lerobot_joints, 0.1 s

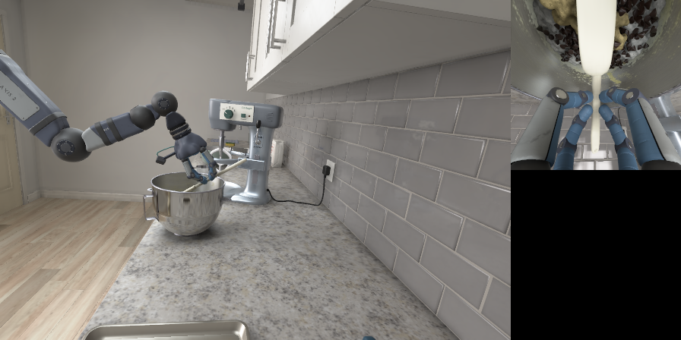R joints -100 33 94 0 -96 -45, -102 569 177, -9 51 -86, -80 47 36, 18, tips 0 -16 144, 17 0 144, 0 17 144, -17 -1 144. Torso joints 588. Base. Camera 694 631 396, -97 11 -22, 9 99 9
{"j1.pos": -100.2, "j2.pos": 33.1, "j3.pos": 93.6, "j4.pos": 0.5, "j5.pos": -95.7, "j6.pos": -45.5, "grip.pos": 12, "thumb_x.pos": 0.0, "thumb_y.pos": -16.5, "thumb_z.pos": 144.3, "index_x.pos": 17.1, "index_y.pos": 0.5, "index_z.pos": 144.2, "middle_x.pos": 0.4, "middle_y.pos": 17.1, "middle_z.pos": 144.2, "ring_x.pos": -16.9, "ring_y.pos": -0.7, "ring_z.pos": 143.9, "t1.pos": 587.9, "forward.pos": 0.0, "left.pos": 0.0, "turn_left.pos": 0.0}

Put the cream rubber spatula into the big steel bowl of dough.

{"j1.pos": -100.1, "j2.pos": 31.5, "j3.pos": 92.4, "j4.pos": -0.4, "j5.pos": -92.8, "j6.pos": -44.8, "grip.pos": 2, "thumb_x.pos": 0.0, "thumb_y.pos": -8.0, "thumb_z.pos": 139.7, "index_x.pos": 10.2, "index_y.pos": -6.7, "index_z.pos": 140.3, "middle_x.pos": -7.2, "middle_y.pos": 10.1, "middle_z.pos": 140.2, "ring_x.pos": -8.1, "ring_y.pos": 1.1, "ring_z.pos": 139.4, "t1.pos": 587.9, "forward.pos": 0.0, "left.pos": 0.0, "turn_left.pos": 0.0}
